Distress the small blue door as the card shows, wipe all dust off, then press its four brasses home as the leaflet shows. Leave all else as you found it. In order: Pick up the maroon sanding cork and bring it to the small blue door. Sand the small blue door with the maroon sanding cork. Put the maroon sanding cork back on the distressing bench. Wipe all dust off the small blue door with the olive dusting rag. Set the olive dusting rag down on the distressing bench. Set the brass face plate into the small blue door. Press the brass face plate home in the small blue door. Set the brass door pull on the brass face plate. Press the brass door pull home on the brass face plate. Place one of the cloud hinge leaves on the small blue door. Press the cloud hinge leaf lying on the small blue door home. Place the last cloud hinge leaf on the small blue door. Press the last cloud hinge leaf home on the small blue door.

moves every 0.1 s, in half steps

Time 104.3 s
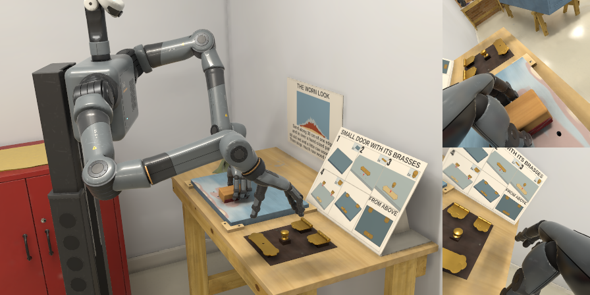C519 R529654552500600500598500522096t517487622i529606623m506607625r482607621e418623546 L501690663483598506465488593047t517488623i526425624m506424625r485425621e479563720

L456514605
L457514603
L458514602
L457514603
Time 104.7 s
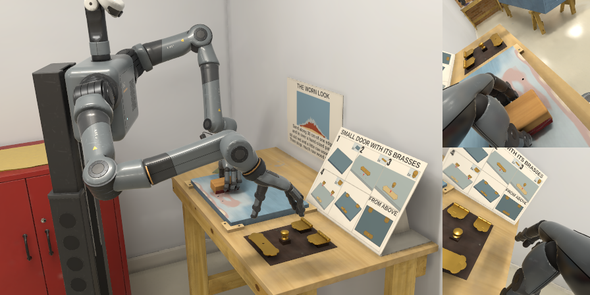C519 R529654552500600500598500522096t517487622i529606623m506607625r482607621e418623546 L491690685483598506465488593047t516488623i526425624m506424625r485425621e475560735

R499498502 L463512588494500500500
L468508569481500495500
L479506550483500494500
L489506528
